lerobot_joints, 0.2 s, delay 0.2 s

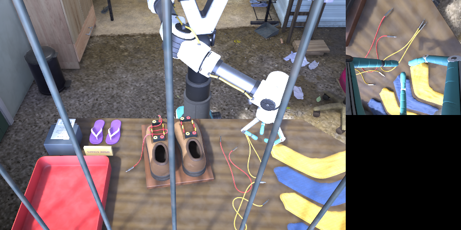R joints 89 0 -108 55 -81 74 138, 587 125 881, 0 0 -100, -10 100 0, 29, tips 0 -21 168, 19 11 168, -18 10 168. Torso joints 401. Base. Camera 1298 -305 1835, -69 8 -72, 14 99 -2
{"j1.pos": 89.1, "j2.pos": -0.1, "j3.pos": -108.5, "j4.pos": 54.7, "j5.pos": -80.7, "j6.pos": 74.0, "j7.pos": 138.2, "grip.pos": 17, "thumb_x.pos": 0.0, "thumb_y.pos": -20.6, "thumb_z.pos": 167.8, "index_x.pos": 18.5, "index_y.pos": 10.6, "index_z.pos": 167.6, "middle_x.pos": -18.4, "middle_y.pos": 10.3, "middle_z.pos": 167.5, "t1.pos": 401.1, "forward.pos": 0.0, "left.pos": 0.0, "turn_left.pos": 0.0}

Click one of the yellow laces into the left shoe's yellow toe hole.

{"j1.pos": 84.9, "j2.pos": -1.4, "j3.pos": -110.0, "j4.pos": 51.5, "j5.pos": -82.5, "j6.pos": 70.7, "j7.pos": 137.1, "grip.pos": 8, "thumb_x.pos": 0.0, "thumb_y.pos": -12.3, "thumb_z.pos": 163.9, "index_x.pos": 9.5, "index_y.pos": 5.8, "index_z.pos": 163.9, "middle_x.pos": -9.4, "middle_y.pos": 5.7, "middle_z.pos": 163.9, "t1.pos": 401.2, "forward.pos": 0.0, "left.pos": 0.1, "turn_left.pos": 0.0}
